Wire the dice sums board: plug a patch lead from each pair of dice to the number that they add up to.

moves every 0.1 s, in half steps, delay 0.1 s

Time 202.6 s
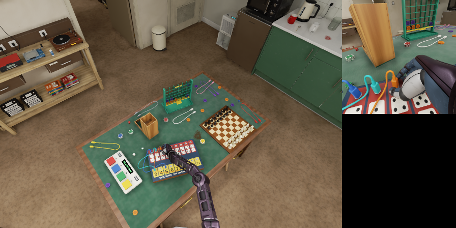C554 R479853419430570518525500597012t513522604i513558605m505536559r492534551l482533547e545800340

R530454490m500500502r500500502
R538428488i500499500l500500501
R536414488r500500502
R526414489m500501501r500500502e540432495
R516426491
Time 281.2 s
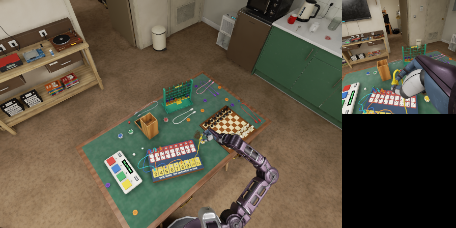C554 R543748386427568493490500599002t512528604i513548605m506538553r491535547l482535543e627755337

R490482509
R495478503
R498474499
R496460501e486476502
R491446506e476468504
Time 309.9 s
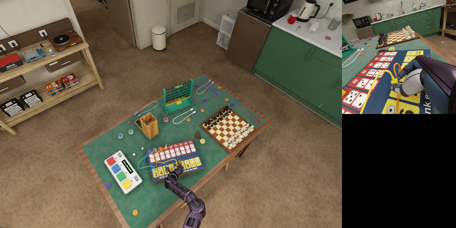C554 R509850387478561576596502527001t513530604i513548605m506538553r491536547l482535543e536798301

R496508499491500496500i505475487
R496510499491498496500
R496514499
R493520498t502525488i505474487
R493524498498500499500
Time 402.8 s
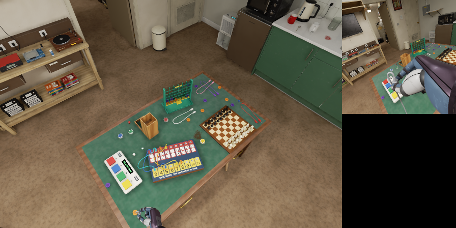C554 R468727283421557521526500597001t513531605i513551606m506537555r492535549l482534544e516756214

B498486506
Rt500507498i501491497 B498481507
B497478509
B496474511
B496471512
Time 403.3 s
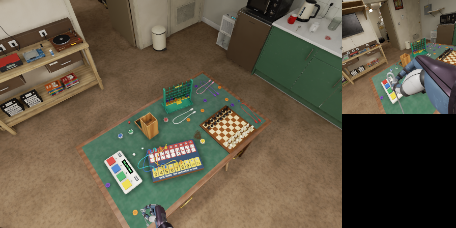C554 R473727286420557519523500597001t512530605i513550606m506537555r492535549l482534544e521756217

B496467514
B495464515
B495461517
B494458517
B494455518
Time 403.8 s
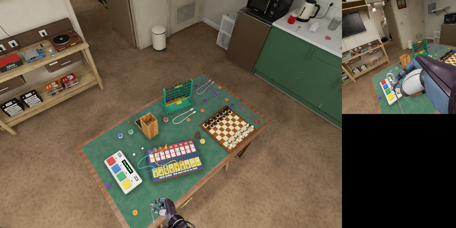C554 R483727292419557515518500598001t512530605i513550606m506537555r492535549l482534544e534756225

B493451520
Rt502508497 B494449522
B493447522
B493445523
B493442524
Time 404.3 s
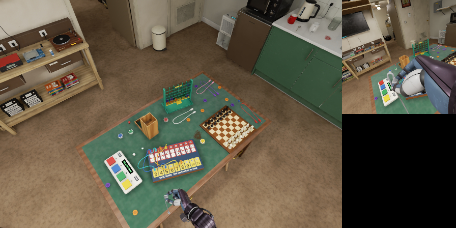C554 R497727301418557509511500599001t513530604i513550606m506537555r492535549l482534544e553756238

B493441525
B492438526
B492436527
B492435527
B492434527
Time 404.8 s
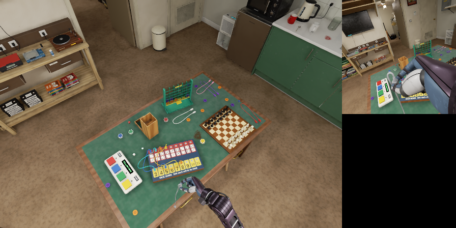C554 R516727315418557501501500600001t513530604i513550606m506537555r492535549l482534544e578756259

B492432528
B492432528
B491432529
B491431529
B492432528
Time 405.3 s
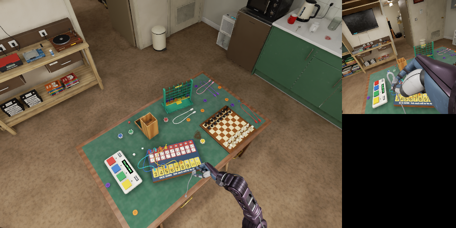C554 R530727329418557493492500600001t513530604i513550606m506537555r492535549l482534544e596756277

B492431528
B492433528
B491433528
B492434528
B492434527
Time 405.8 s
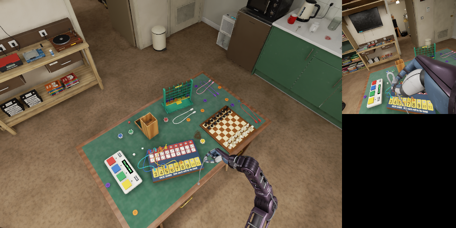C554 R545727347419557485482500598001t513530604i513550606m506537555r492535549l482534544e616756301

B492436526
B492438526
B492440525
B493442524
B493444523
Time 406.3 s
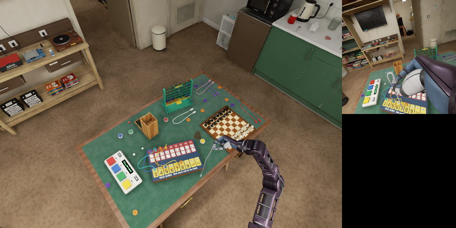C554 R558727365421557477472500596001t513530604i513550606m506537555r492535549l482534544e635756330

B493446523
B493447522
B494451520
B494454519
B494457518
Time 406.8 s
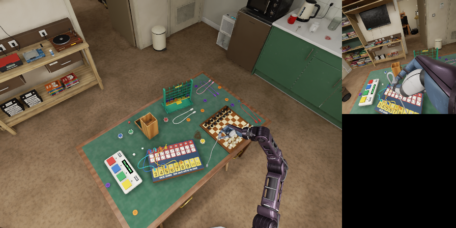C554 R566727379423557472465500594001t513530604i513550606m506537555r492535549l482534544e644756347

B495460517
B495463516
B496467514
B496470512
B496474511
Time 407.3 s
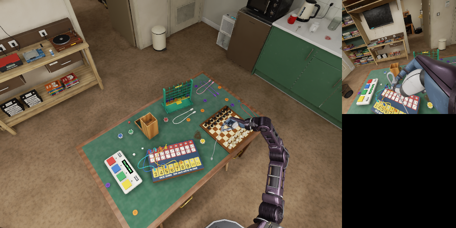C554 R572727391425557467460500592001t513530604i513550606m506537555r492535549l482534544e651756364

B496477510
B497481508
B498485506
B499489505
B499493503
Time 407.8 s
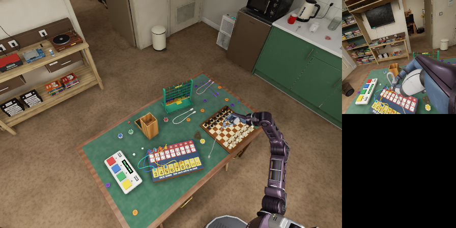C554 R575727397426557465457500590001t513530604i513550606m506537555r492535549l482534544e655756373

hold
hold
hold
hold
hold
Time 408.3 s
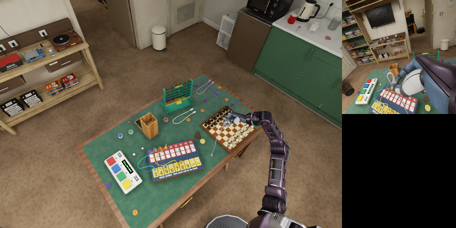C554 R575727397426557465457500590001t513530604i513550606m506537555r492535549l482534544e656756375

hold
hold
hold
hold
hold
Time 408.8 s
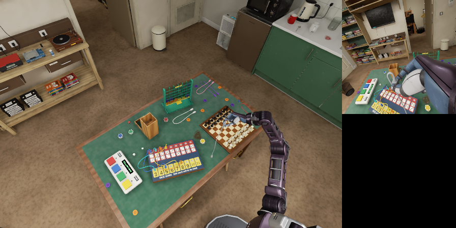C554 R575727397426557465457500590001t513530604i513550606m506537555r492535549l482534544e656756375

hold
hold
hold
hold
hold
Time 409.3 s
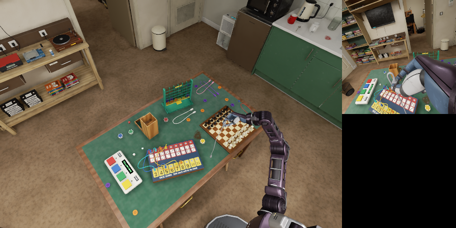C554 R575727397426557465457500590001t513530604i513550606m506537555r492535549l482534544e656756375

hold
B502495502
B508484508
B515470514
B520459519
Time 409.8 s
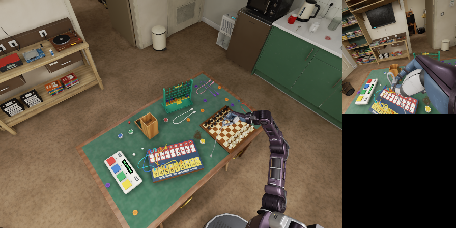C554 R573726401427557464455500589001t513530604i513550606m506537555r492535549l482534544e654756382

B522455521
B522457521
B518463517
B512475512
hold
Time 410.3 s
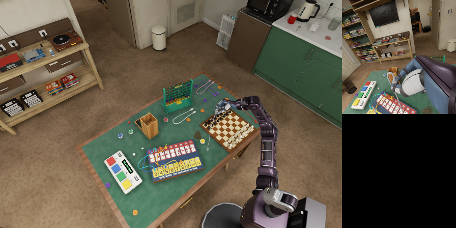C554 R566727421429557459450501587001t513530604i513550606m506537555r492535549l482534544e649756402

hold
hold
hold
hold
hold
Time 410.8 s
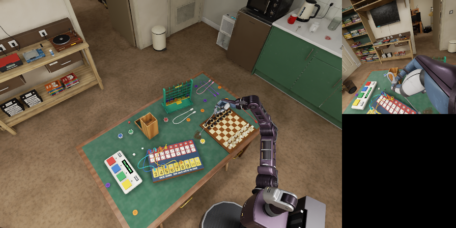C554 R565727420429557459450500586001t513530604i513550606m506537555r492535549l482534544e648756405

hold
hold
hold
hold
hold
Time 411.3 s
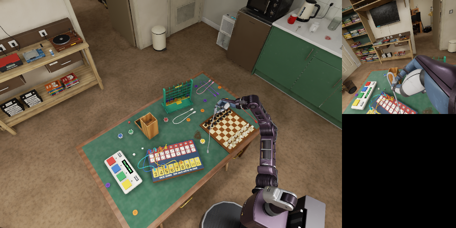C554 R565727421429557459450500586001t513530604i513550606m506537555r492535549l482534544e648756405

hold
hold
hold
hold
hold
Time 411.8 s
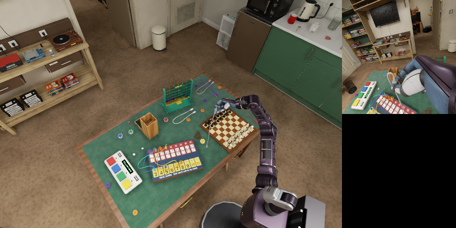C554 R565727421429557459450500586001t513530604i513550606m506537555r492535549l482534544e648756405

hold
hold
hold
hold
hold
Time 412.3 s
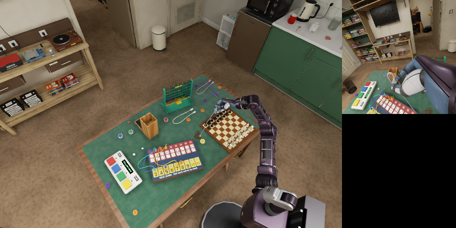C554 R565727421429557459450500586001t513530604i513550606m506537555r492535549l482534544e648756405

hold
hold
hold
hold
hold
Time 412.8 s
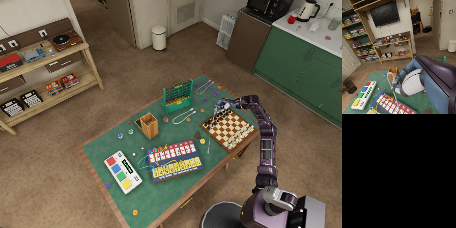C554 R565727421429557459450500586001t513530604i513550606m506537555r492535549l482534544e648756405

hold
hold
hold
R491500488501500498500
R481502476503500495500e499488496
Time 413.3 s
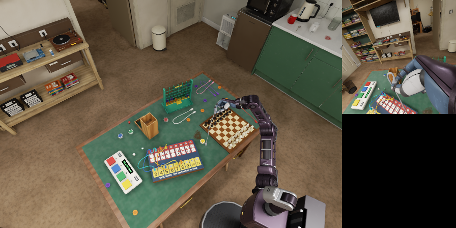C554 R565727421429557459450500586001t513530604i513550606m506537555r492535549l482534544e648756405

R470504465505500495500e497482495
R466504457504500493500e496478493
R463506454504500493500t500508498e488478495
R462506452506500492500e486474493
R457506449506500492500e481472493
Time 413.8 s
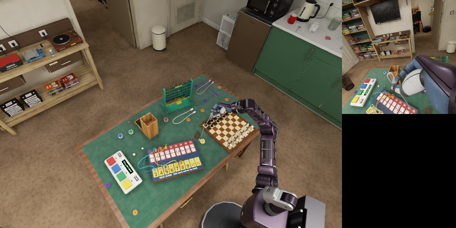C554 R558729412433562460450500586001t513530604i513550606m506537555r492535549l482534544e647752404

R453506442506500492500e475470492
R446516436504500493500e471474493
R442528431504500493500
R448548437
R457560447
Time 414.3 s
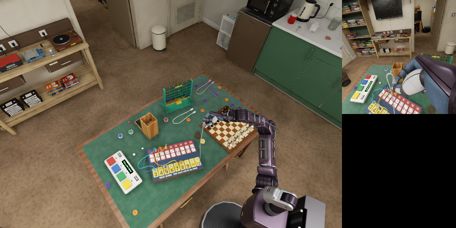C554 R546733399437568463450500586001t512530605i513550606m506537555r492535549l482534544e641745402

R461558455
R461546457
R461530455
R463520454e473486493
R470514465e480486493
